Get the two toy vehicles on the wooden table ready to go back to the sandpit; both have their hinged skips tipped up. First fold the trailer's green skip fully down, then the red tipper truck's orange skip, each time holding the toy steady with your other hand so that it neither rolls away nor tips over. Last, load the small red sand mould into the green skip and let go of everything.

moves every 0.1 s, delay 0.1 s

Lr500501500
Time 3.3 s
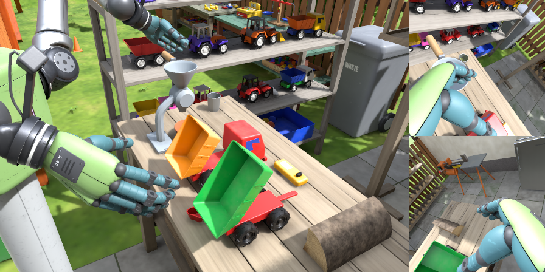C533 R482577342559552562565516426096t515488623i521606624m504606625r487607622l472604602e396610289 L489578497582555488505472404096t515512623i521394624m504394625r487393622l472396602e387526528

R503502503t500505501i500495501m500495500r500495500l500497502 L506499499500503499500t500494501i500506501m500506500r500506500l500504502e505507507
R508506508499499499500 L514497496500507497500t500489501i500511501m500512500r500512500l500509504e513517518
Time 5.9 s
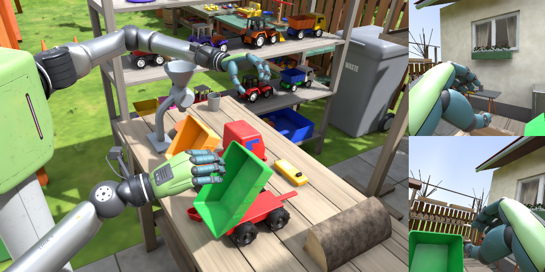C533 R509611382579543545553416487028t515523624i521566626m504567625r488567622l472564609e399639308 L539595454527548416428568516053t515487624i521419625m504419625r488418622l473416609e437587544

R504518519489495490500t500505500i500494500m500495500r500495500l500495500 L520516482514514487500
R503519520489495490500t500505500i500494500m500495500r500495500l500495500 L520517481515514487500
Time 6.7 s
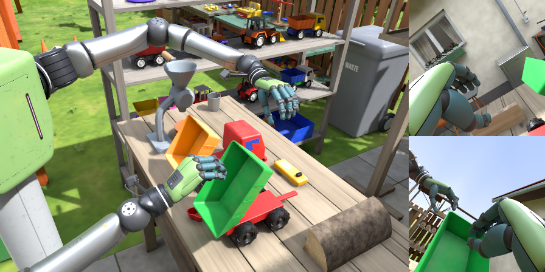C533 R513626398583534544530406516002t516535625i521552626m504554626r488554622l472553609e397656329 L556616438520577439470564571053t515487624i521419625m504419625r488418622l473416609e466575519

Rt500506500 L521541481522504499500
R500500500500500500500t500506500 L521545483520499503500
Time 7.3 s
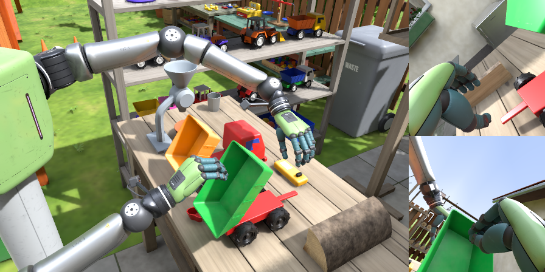C533 R514627399583534544530406516000t515543624i521551626m504549625r488551622l472553609e397657331 L568645430514595474463530588053t515487624i521419625m504419625r488418622l473416609e481575489

Rt501502499 L505526496502494503500
L502513498
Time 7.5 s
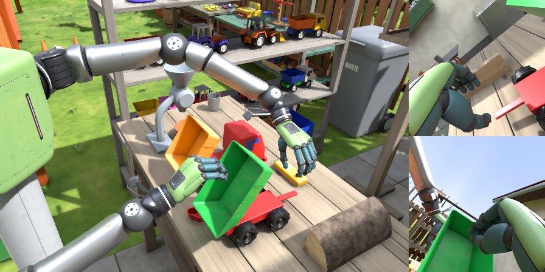C533 R514627399583534544530406516000t515542624i522551626m504550625r488551622l472553609e397657331 L570652429512597477456526586053t515487624i521419625m504419625r488418622l473416609e482578484

hold
hold
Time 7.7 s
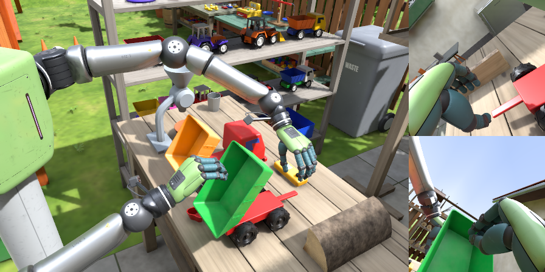C533 R514627399583534544530406516000t515541624i521551626m504549625r488551622l472553609e397657331 L570654429512597477455526585053t515487624i521419625m504419625r488418622l473416609e483580482

hold
L500500500
R501500501 L500502500t500496500i500503500m500504500r500503500l500503500
R505503503 L500511499t500494500i500505500m500505500r500505500l500505500
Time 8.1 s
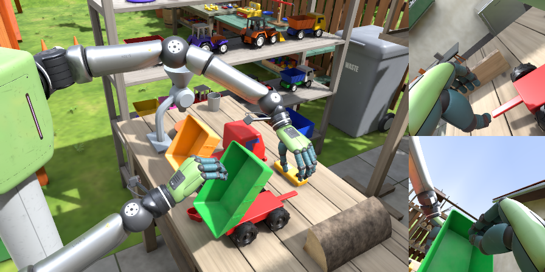C533 R514627399583534544530406516000t515541624i521551626m504549625r488551622l472553609e397657331 L570654429512597477455526585053t515487624i521419625m504419625r488418622l473416609e483580483

R510505505 L500520497i500505500m500505500r500505500
R512507506 L501526497t500496500i500505500m500505500r500505500l500504500
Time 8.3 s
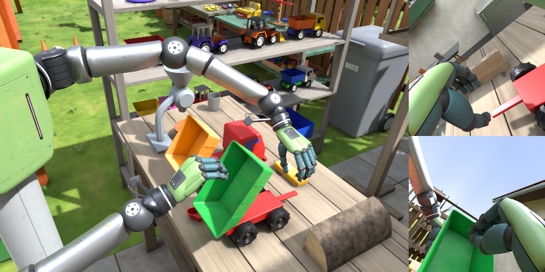C533 R514627399583534544530406516000t515541624i521551626m504549625r488551622l472553609e398657332 L570656429512597477455526585047t515484624i521422625m504422625r488421622l473419609e483582482

R513507507 L501527497t500496500i500505500m500505500r500505500l500505500
R513508507 L501527497i500505500m500505500r500505500
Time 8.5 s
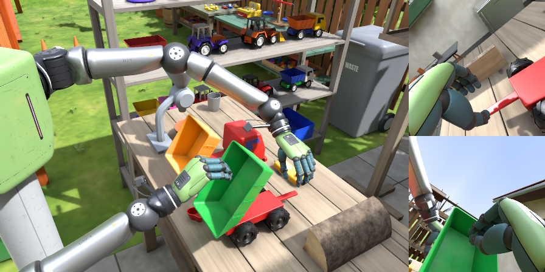C533 R517629401583534544530406516000t515541624i521551626m504549625r488551622l472553609e399657336 L570661428512597477455526585042t515482624i521425625m504425625r488424622l473422609e483586481

R513507507 L501525497t500496500i500505500m500505500r500505500l500504500
R513507507 L501520497t500496500i500505500m500505500r500505500l500505500
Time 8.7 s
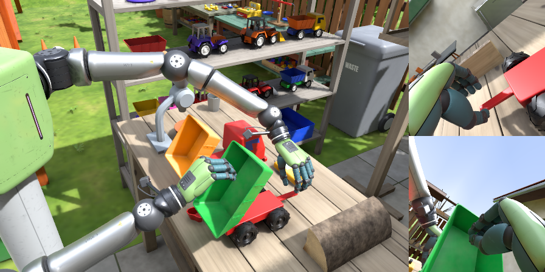C533 R520631402583534544530406516000t515541624i521551626m504549625r488551622l472553609e400658340 L571667427512597477455526585036t515479624i521428625m504429625r488427622l473425609e483591478

R513507507 L501514498t500496500i500505500m500505500r500505500l500505500
R513507507 Lt499496500i500505500m500505500r500505500l500505500
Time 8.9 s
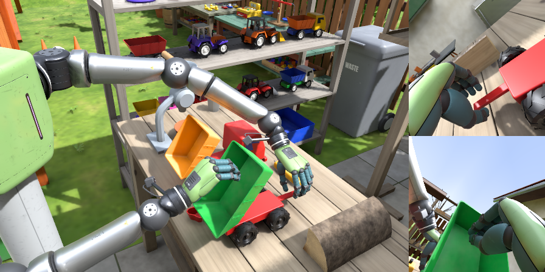C533 R523632404583534544530406516000t515541624i521551626m504549625r488551622l472553609e402658344 L571672426512597477455526585031t516477624i521431625m504432625r488430622l473428609e483596476

R512506506 L500501499t499496500i500505500m500505500r500505500l500505500
R509505505 L500500500t500495500i500505500m500505500r500505500l500505500
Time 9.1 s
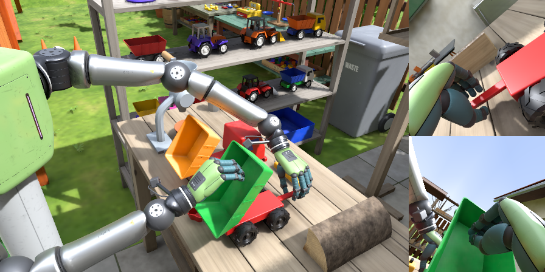C533 R526634405583534544530406516000t515541624i521551626m504549625r488551622l472553609e403658348 L571673426512597477455526585025t515475624i521434625m504435625r488433622l473431609e483597475

R506504503 Lt500495500i500505500m500505500r500505500l500505500
R503502501 Lt500495500i500505500m500505500r500505500l500505500
